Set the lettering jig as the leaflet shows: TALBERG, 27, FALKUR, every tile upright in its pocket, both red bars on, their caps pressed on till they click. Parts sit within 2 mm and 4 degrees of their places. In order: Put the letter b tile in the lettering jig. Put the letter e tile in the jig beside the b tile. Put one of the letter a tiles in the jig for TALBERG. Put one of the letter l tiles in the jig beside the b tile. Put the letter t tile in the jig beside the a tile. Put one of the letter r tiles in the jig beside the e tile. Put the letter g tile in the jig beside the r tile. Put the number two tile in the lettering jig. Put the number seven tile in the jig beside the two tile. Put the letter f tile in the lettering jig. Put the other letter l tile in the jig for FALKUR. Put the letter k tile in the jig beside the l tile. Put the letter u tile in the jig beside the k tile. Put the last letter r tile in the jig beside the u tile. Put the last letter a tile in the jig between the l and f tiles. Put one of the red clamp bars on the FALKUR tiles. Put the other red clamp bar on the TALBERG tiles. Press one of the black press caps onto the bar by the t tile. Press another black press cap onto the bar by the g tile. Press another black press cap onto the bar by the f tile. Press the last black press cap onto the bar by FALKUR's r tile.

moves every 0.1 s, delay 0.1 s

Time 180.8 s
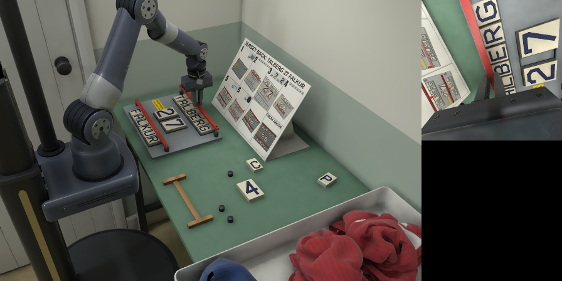C538 R486718588501600501411501455013e446602540

R499502500
R500503499
R500504499
R500505499
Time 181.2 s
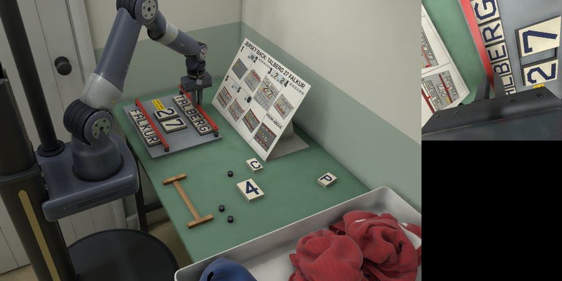C538 R486720589500600500411501455013e446603541

R499505500
R499505500
R499505500
R499504500
